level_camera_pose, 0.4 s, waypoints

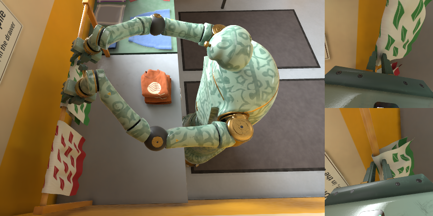R -394 665 535, -77 64 -2, 64 77 1, 20. L -387 663 338, -77 64 -1, 64 77 1, 16. Base. Camera 1896, -1 91 41, 100 1 0
R402666384423564498564577501020 L403666334423564499564577501016 B500500500

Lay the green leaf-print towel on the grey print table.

R402666384424565499565576501016 L403666334424565498565576502011
